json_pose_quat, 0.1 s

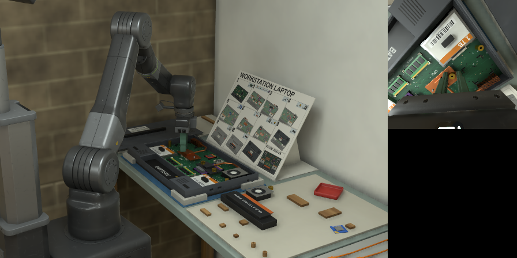R 560 254 41, 0 0 -100, 70 71 0, 20. Base. Camera -621 -1328 827, 58 74 -34, 79 -61 1
{"arm": {"position": [0.560, 0.254, 0.041], "rotation": [0.000, 0.378, 0.926, -0.002], "gripper": 0.020}, "base": [0.000, 0.000, 0.000]}

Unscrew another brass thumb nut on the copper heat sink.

{"arm": {"position": [0.560, 0.254, 0.042], "rotation": [0.001, 0.605, 0.796, 0.000]}}
